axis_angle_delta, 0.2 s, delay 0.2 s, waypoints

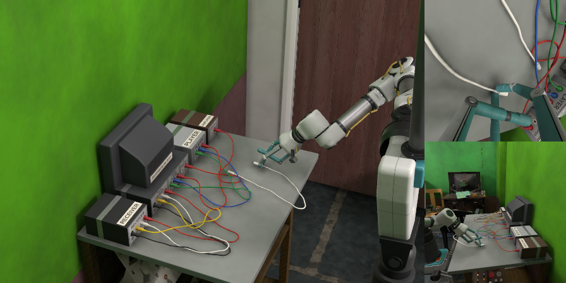R 550 -356 12, 61 -2 -79, 79 -2 61, 34, tips 0 53 154, 8 4 200, -8 4 200. Base. Camera -83 1517 1454, 34 -76 -56, -92 -40 -1

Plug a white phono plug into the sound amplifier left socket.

position: 2.8 -1.3 4.6; gripper: 2.0; index: -1.2 -0.2 -0.4; middle: 1.2 -0.2 -0.4
base: 0.0 0.0 0.0
